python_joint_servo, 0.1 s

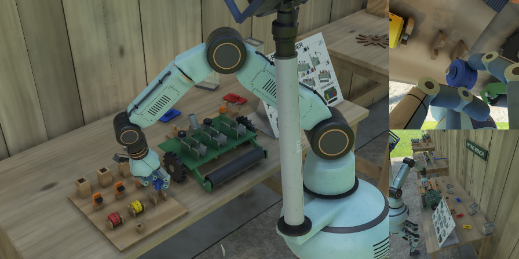R joints -51 37 92 -20 60 152, 327 357 70, 0 -28 -96, 2 -96 28, 39, tips 0 28 103, 23 14 147, -25 13 146. Torso joints 264. Base. Camera -697 1004 1054, 66 -52 -55, -64 -77 -4
arm.servo_j([-0.891, 0.654, 1.598, -0.342, 1.051, 2.661])
arm.gripper.move(0.039)
arm.move_thumb(0.000, 0.028, 0.103)
arm.move_index(0.023, 0.014, 0.147)
arm.move_middle(-0.025, 0.013, 0.146)
torso.move(0.264)
base.move(0.000, 0.000, 0.000)

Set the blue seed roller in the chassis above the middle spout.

arm.servo_j([-0.844, 0.535, 1.686, -0.344, 1.070, 2.610])
arm.gripper.move(0.025)
arm.move_index(0.015, 0.012, 0.144)
arm.move_middle(-0.017, 0.011, 0.144)
